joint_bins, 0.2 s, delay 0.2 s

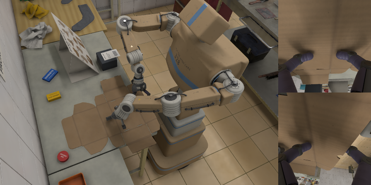R joints 94 18 -114 112 -41 -11 -5, 340 -22 8, 9 45 -89, -99 -3 -11, 59, tips 0 -37 136, 0 38 137. L joints 87 -6 -110 36 -53 31 -38, 505 1 4, 0 -46 -89, 100 0 0, 47, tips 0 32 130, 0 -31 130. Torso joints 481. Base. Camera 728 680 1189, -28 -53 -80, -91 42 5

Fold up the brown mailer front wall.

127 128 130 116 127 149 126 112 128 127 128 128 128 128 128 128 128 128 128 128 128 102 128 128 128 128 128 128 128 128 128 128
